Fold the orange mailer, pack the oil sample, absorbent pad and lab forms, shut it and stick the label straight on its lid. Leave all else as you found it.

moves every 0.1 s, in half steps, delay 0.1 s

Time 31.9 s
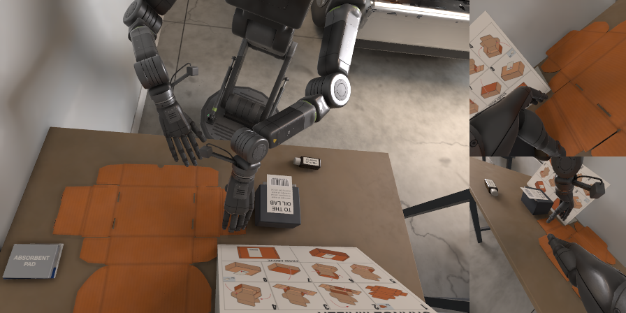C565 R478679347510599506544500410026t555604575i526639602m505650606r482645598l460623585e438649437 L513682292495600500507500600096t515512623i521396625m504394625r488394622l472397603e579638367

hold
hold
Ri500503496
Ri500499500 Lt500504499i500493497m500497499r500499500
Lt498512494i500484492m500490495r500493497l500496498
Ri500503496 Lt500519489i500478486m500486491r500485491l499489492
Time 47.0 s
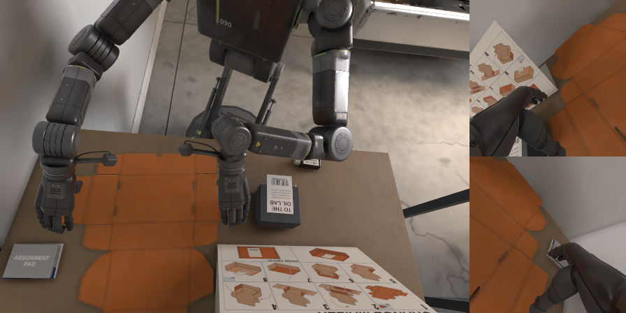C565 R410676289476597507496506400096t515488623i521604625m504607625r487607622l472604602e417636387 L510670294507599508492493599096t515512623i521394624m504393625r487393621l472395602e578647330

R499530504 L497552503
R499544504 L499572504497498500500
R500542503 L497568503
R500536503 L499554504
R500528503 L497540503
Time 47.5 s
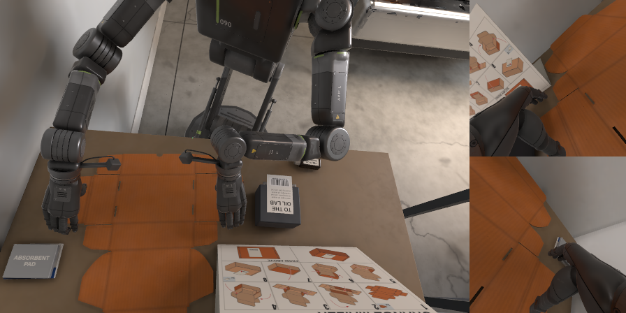C565 R409685289476597507496506400096t515488623i521604625m504607625r487607622l472604602e418640388 L510684294507600507491494599096t515512623i521394624m504393625r487393621l472395602e580653334

R502526504 L499532504
R502526504 L499528504
R502516504 L500516503
hold
R501498501 L501500501
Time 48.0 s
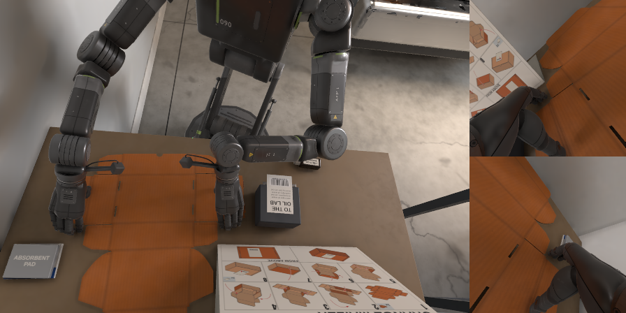C565 R410690290476597507496506400096t515488623i521604625m504607625r487607622l472604602e419642389 L509690295507600506492494599096t515512623i521394624m504393625r487393621l472395602e580655336

Lm500500501
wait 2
Lm500500501
R501500501
R501502501
Lm501500500
R501504501
R505504507i501502499 L499500507
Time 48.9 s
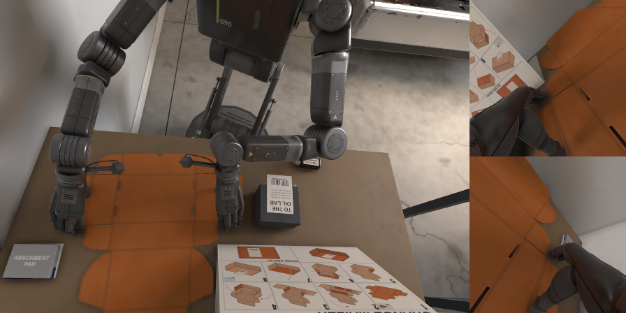C565 R410690290476597507496506400096t515488623i520605625m504607625r487607622l472604602e419642389 L509690295507600506492495600096t515512623i521394624m504394626r487393621l472395602e580655336

R509502514501500499500 L493502513
R509502522501502499500 L491502516501502501500
R508502529501504499500i502503499m501499500 L489500517501504501500
R504504537501506499500 L492500517503508500500m501504500
R501502540503508500500m501498500 L493502513503510500500
